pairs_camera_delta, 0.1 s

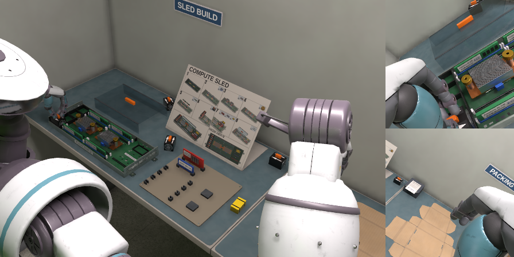R 251 112 856, -2 80 60, 67 -44 60, 119, tips 21 -14 152, 30 130 154, 6 130 155. L -591 -65 1832, -2 80 60, -65 45 -62, 6, tips 20 -44 153, 34 -70 155, 9 -71 154. Base. Camera 1133, 2 -80 -60

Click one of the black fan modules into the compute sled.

R: position x=+0 y=+1 z=+1 rotation rx=-0.1 ry=+0.0 rz=+0.0 thumb thumb_x=+0 thumb_y=+0 thumb_z=+0 index index_x=+0 index_y=+0 index_z=+0 | L: position x=-1 y=+0 z=+0 rotation rx=-0.1 ry=-0.1 rz=+0.0 grip=+2 thumb thumb_x=+0 thumb_y=+1 thumb_z=+0 index index_x=+0 index_y=-1 index_z=+0 middle middle_x=+0 middle_y=-1 middle_z=+0 | base forward=+0 left=+0 turn_left=+0.0
